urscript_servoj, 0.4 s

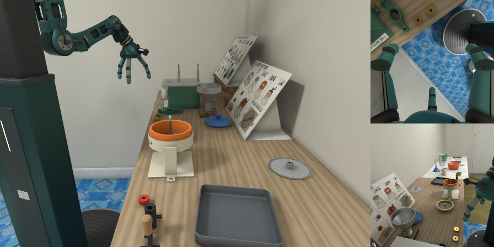R joints 13 -6 116 -18 -75 -153, 387 -105 204, 0 0 -100, -76 65 0, 148, tips 0 -83 153, 72 41 152, -72 41 153. Torso joints 844. Base. Camera -614 -713 412, 88 30 -36, 32 -95 0
servoj([0.2289, -0.0963, 2.0284, -0.3146, -1.3065, -2.6744])
rq_move(0)
set_thumb([0.000, -0.083, 0.153])
set_index([0.072, 0.041, 0.152])
set_middle([-0.072, 0.041, 0.153])
set_torso([0.844])
set_base([0.000, 0.000, 0.0000])

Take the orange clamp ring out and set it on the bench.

servoj([0.2323, -0.0947, 2.0239, -0.3125, -1.3047, -2.6767])
set_thumb([0.000, -0.083, 0.152])
set_index([0.072, 0.042, 0.152])
set_base([0.053, -0.005, -0.2063])
